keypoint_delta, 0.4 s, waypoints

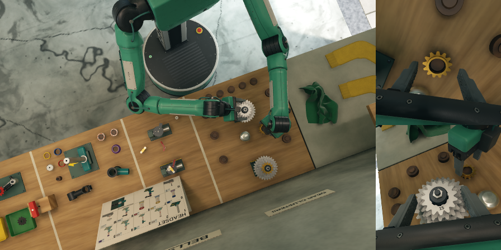R 267 1319 188, 78 62 6, 7 1 -100, 77. L 400 1404 106, 0 100 0, 65 0 -76, 70. Base. Camera 1457, 0 100 9, 100 0 0

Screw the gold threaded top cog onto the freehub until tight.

R426474488500496502503496503 L498498499478500487524499515 B500500500
